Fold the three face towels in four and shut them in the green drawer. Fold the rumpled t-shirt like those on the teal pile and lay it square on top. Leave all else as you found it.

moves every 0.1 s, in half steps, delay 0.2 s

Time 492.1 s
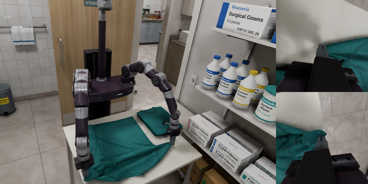C528 R456738428507599488414500449003e440630480 L594743511505597475420490442001e556636557

R489498496
R489498496
R489498496
R500498502 L500498502
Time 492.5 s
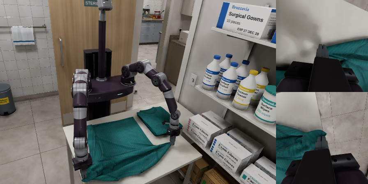C528 R454739427507599488414500449003e439630480 L594743511505597475420489442001e556636557

hold
L500498502
R500496502
hold
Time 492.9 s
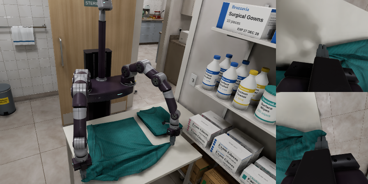C528 R454739427507599488414500449003e438631480 L594744511505597475420489442001e556636557

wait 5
R501500504
R505504505
R511506508
R515508509
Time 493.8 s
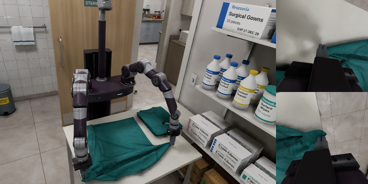C528 R455739427507599488414500449003e439631480 L594743511505597475420490442001e555636557

R517510509
R517510509500500500500
R515510509
R515510509
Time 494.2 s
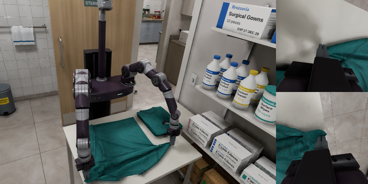C528 R459742429507599488414500449003e441633480 L594743511505597475420490442001e556636557

R517510509
R515510509
R511508508
R507506505
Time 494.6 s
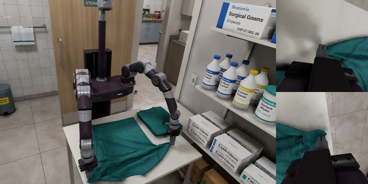C528 R462744430507599488414500449003e444635481 L594743511505597475420490442001e556636557

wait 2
R500498502
hold
R500498502500500500537
hold
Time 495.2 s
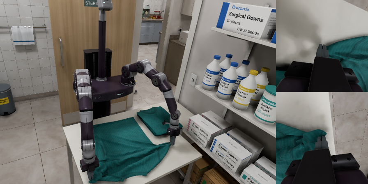C528 R463745431507599488414500449003e445636481 L594743511506597475419490442001e556636557

hold
hold
hold
hold
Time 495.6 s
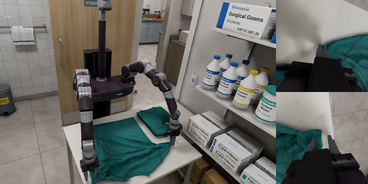C528 R463745431507599488414500449040e445636481 L594743511506597475419490442001e556636557

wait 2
R498490502500500500540
R497480504500500500540
R495472503500500500540
R493468503500500500514
R493466503
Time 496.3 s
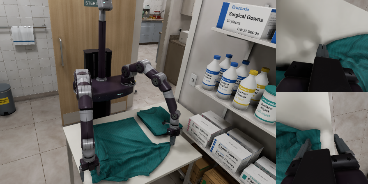C528 R463742431507599488414500449092e444632481 L594743511506597475419490442001e556636557

R495462503
R495460505
R496456509500500498500
R497450518503500496500
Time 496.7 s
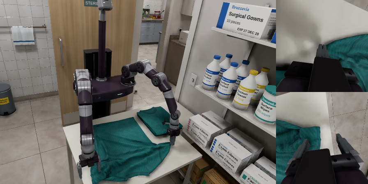C528 R462735431507599488414500449094e444627482 L594743511506597475419490442001e556636557

R499446524503500496500
R500442533503500496500
R501438537503500496500
R503436539503500496500
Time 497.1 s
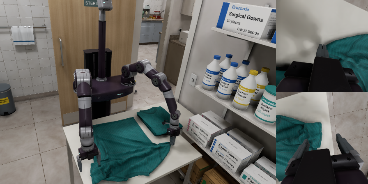C528 R462723436510599489414503449094e442614486 L594743511506597475419490442001e556636557

R503436539505500497500
R500450531505500497500
R500468520
R500484512
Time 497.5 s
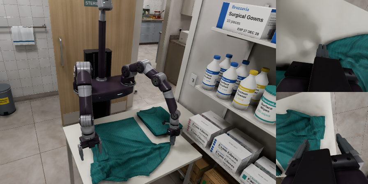C528 R462711443512599491414506449094e441603492 L594743511505597475419490442001e556636557

hold
hold
L498502500
L496506497
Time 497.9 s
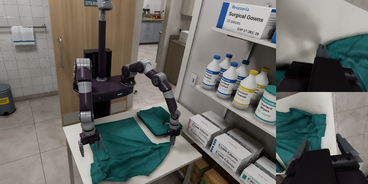C528 R462708445512599492414506449094e440600494 L594743511506597475419490442001e556636557

L495510493
L496512491
L495510493
L496508497
